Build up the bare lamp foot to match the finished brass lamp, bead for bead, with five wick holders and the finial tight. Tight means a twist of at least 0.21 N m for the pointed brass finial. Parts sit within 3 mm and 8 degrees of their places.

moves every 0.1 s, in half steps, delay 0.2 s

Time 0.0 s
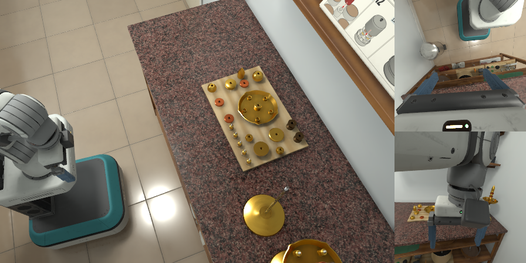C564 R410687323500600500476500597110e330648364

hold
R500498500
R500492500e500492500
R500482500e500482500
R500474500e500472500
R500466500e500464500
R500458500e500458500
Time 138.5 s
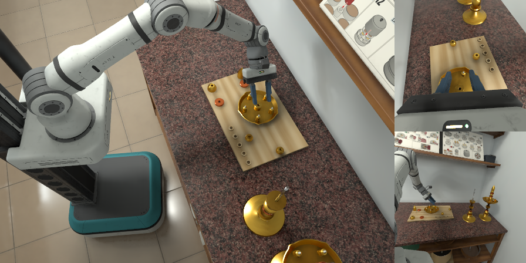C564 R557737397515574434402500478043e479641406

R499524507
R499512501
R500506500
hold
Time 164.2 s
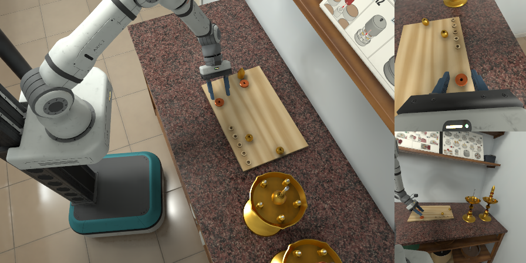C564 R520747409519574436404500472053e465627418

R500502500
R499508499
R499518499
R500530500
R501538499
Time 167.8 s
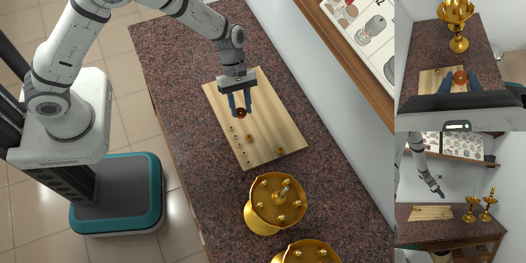C564 R533702362519575436404500472037e455598386

R532418388
R532422386
R535426385
R534436384
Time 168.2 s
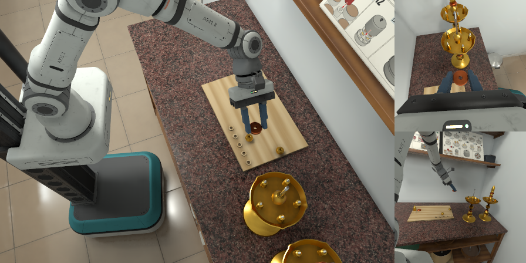C564 R539685339519575436404500472037e450593374

R535446385
R533462391
R532476401
R526494415
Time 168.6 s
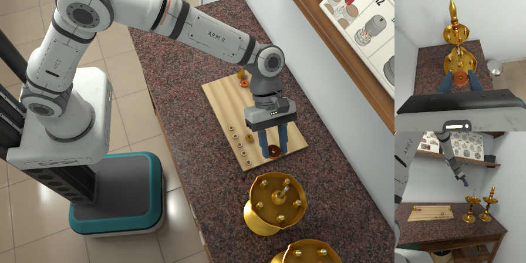C564 R546673316518575436404500472037e450593364

R521506433
R515514454
R510516471
R504516487
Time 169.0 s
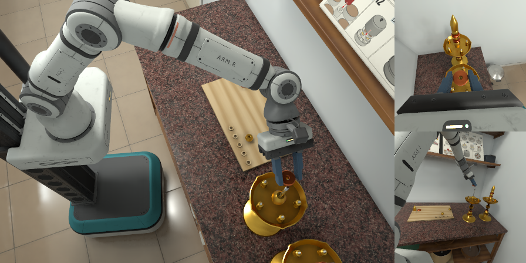C564 R551672299518574436404500472037e455597356

R501510496
R500504500
hold
hold
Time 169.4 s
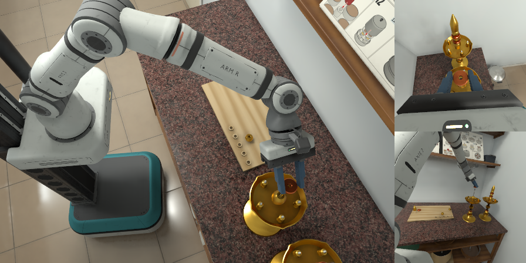C564 R552675297519574436404500472037e457600354

hold
R499504501
R499508501
R500512500
R500512500
R500510500
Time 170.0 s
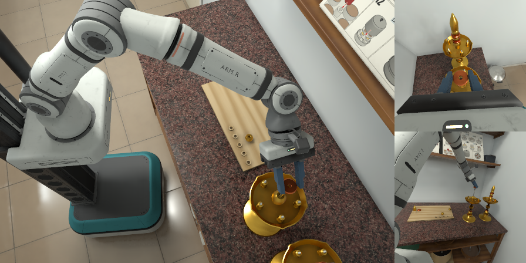C564 R552676297519574436404500472037e457600354

R500510500
hold
hold
hold
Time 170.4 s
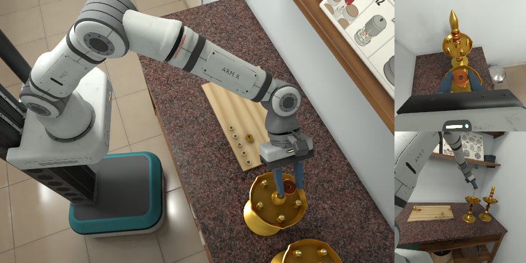C564 R552678297519574436404500472037e458601354

R499512501
R499528501
R500554500
R500570500
